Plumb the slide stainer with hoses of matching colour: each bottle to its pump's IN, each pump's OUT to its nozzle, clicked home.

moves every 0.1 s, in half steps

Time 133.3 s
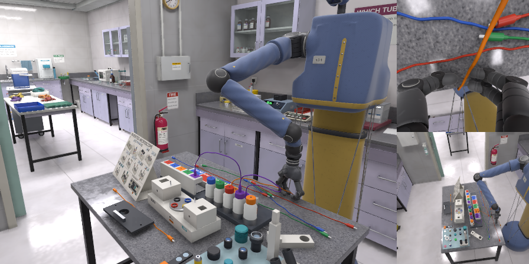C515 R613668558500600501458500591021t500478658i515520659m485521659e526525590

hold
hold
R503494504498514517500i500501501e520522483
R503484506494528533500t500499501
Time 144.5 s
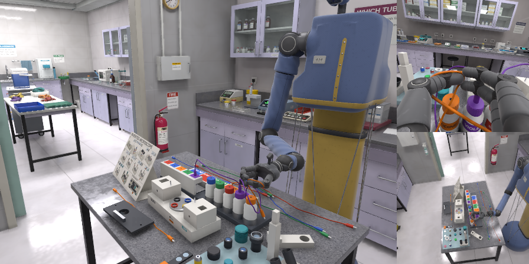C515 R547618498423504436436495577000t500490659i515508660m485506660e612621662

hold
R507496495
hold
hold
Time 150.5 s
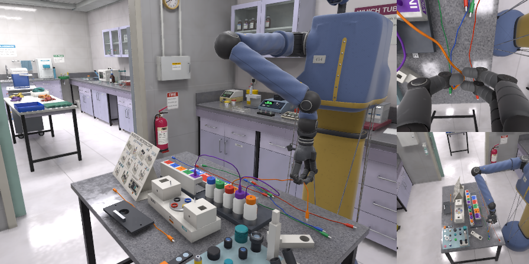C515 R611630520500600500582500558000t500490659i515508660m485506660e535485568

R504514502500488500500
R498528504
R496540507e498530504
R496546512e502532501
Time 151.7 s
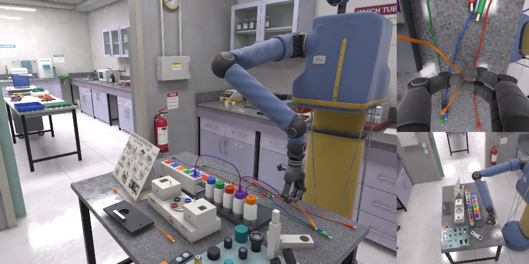C515 R605658529501600500580499560000t500490659i515508660m485506660e531507575

R483540527
R482534527
R485528524e483538536
R489518517e481546544
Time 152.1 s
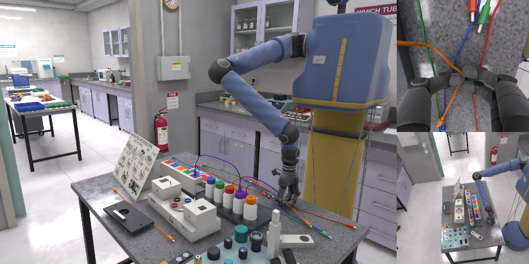C515 R600666534501600500580500560000t500490659i515508660m485506660e528514581

R494510511e489534530
hold
hold
hold
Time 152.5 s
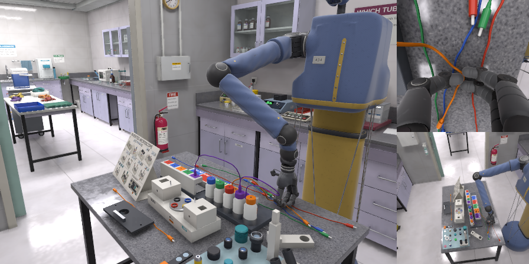C515 R600667535501600500580500560000t500490659i515508660m485506660e527518585

R504492505500488500500
R507488508499476502500
R510490512499464502500
R511494513502458501500
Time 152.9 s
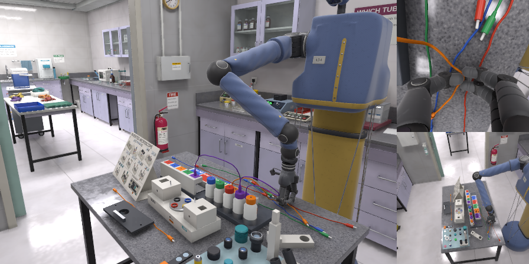C515 R601665537500600499566500575000t500490659i515508660m485506660e527516584

R509500509502468501500
R506504505500482500500e499510506
R504502505500492500500t500502497i500497498m500499498e496514512
Rt500494498i500506499m500508499e498510508
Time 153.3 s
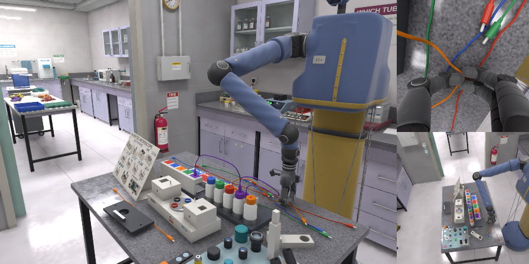C515 R602666538500600500555500583000t500490659i515508660m485506660e527516583

Rt500489500i500512500m500514500
Rt500488500i500514500m500515501
hold
Rt500497500i500504500
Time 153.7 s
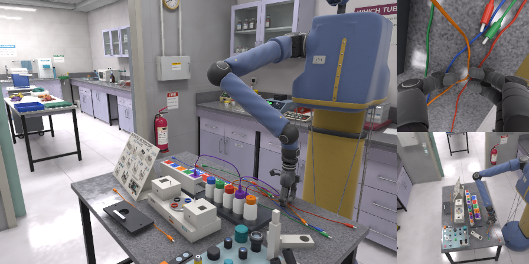C515 R602666538500600500556500583020t500478658i515521660m485520660e527517584

Rm500501500
hold
hold
R504496497500502500500t500496500i500504500m500504500
R511486488500514500500
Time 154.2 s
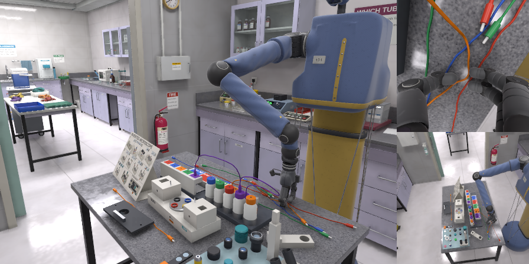C515 R602665538500600500557500582024t500476658i515522660m485522660e527517584

R517474475500528500500m500503500
R526470464500538500500
R532470456500542500500
R535474450502540501500
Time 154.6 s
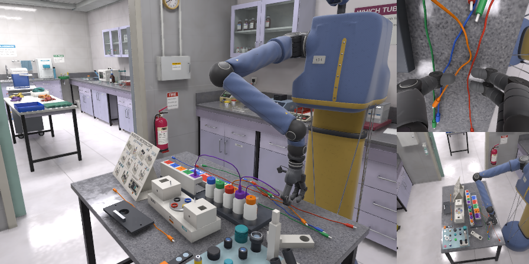C515 R607660529500600500578500563028t500474658i515525660m485524660e530517581

R536480449501534503500e530506464
R536486449499520502500e531502462
R534488448500508500500e531498462
R529490457
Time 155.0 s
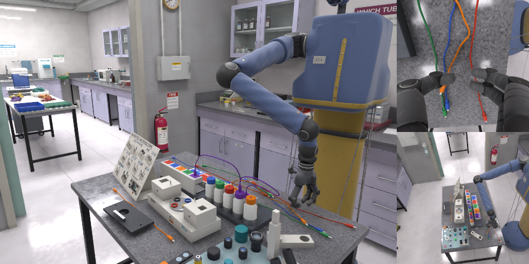C515 R614657518500600501586500552028t500474658i515525660m485524660e537518572

R523494469
R513496484
hold
R503498499
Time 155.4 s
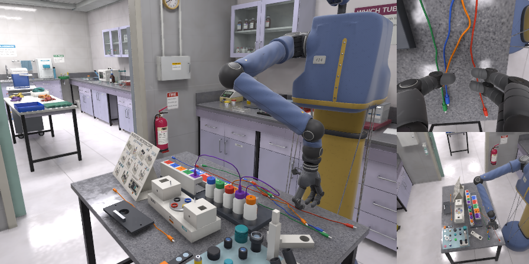C515 R616656515500600501586500552028t500474658i515525660m485524660e540518569

hold
R504498500
hold
R502492501
R500482504
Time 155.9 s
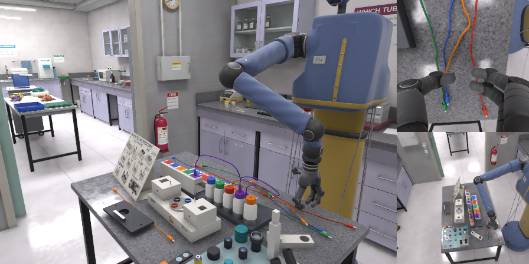C515 R616656515500600500585500552028t500474658i515525660m485524660e540518569

R494468515
R483456527
R464452542500502500500
R444452552500508500500
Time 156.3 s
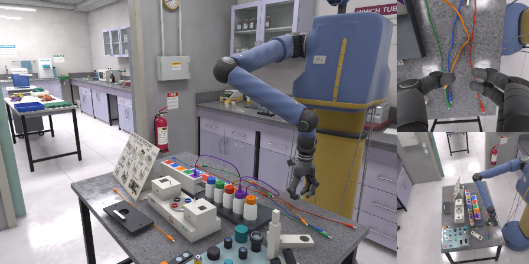C515 R610647522500600500586500551028t500474658i515525660m485524660e533512574

R423464548500514500500e440464568
R409480527502518501500
R410500496502522501500
R421520461502526501500
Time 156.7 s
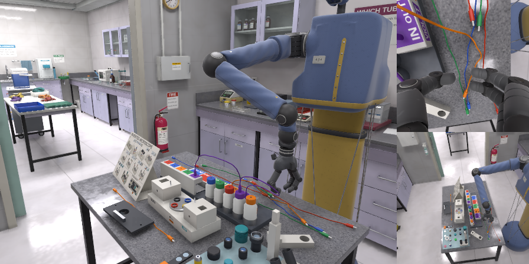C515 R591644525500600500593500537028t500474658i515525660m485524660e522507588

R446534434500526500500
R483540417500526500500
R525538418499524502500e546536445
R565532432499520502500e558540436
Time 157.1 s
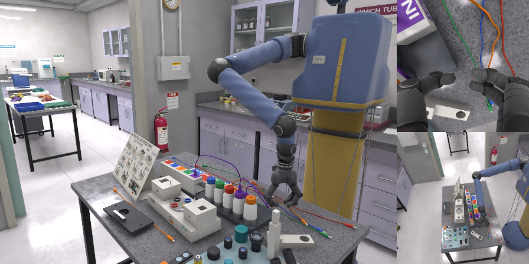C515 R589653509500600501598499519028t500474658i515525660m485524660e528513582

R584522456497514501500e554536444
R581512479
R566506494
R551502502
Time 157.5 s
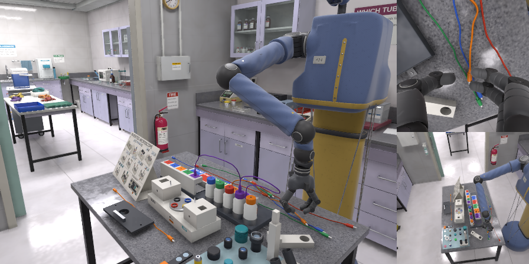C515 R605656504500600500599500515028t500474658i515525660m485524660e537519572

R535500502500498500500
R523502503
R514502503500498500500
hold
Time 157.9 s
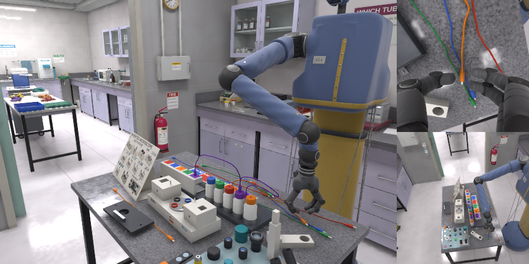C515 R609657505500600500599500516028t500474658i515525660m485524660e539521570

hold
hold
hold
hold
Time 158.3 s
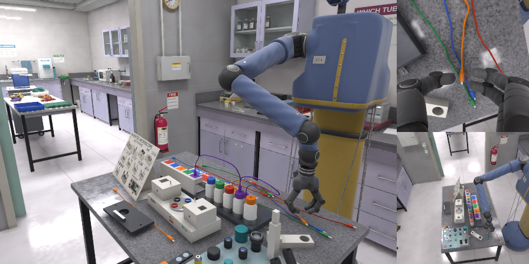C515 R609657505500600500599500516028t500474658i515525660m485524660e539521570

hold
R501508498500498500500t500503500i500496500m500497500
R500518496500496500500t500505499i500498499m500497499
R500526496500494500500t500503500i500497500m500497500
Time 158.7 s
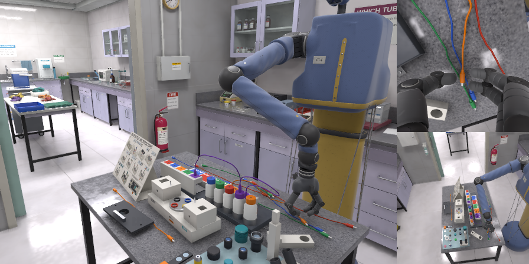C515 R608659504501600500598500518023t500477658i515523659m485522660e540522570

R502530496499494502500t500504499i500498499m500497499
R504532497t500508497i500494498m500494498
R503530499t500500499i500499500m500499500
R504524502t500503499i500496499m500496499
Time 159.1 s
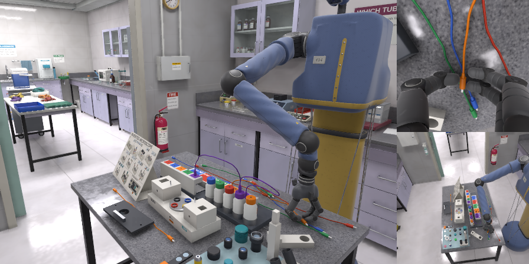C515 R608667504500600500598500520015t500481656i515519658m485518659e542526570

R502518501500500500500t500495503i500502502m500503502
R503508499
Rt500495503m500503501
Rt500494505
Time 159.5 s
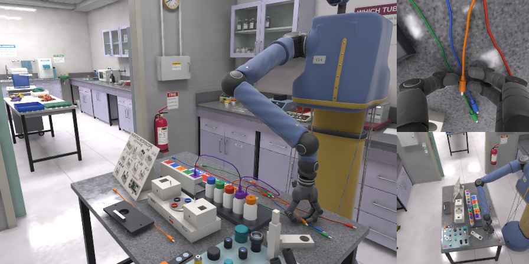C515 R609668504500600500598500520017t500481656i515520660m485520660e543528570

Rt500494505m500502501
Rt500493505i500502501
hold
R500502500t500500504i500497500m500496500
Rt500502503i500495500m500495500e502496496
Rt500502502
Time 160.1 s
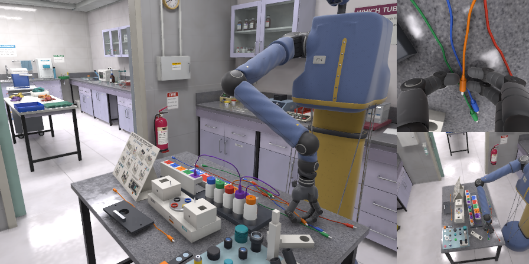C515 R608667504499600500598501520013t500483657i515518660m485518660e543527569

Rt500502502i500495500m500495500
Ri500495500m500499500
Rt500496502i500495500
Ri500495500
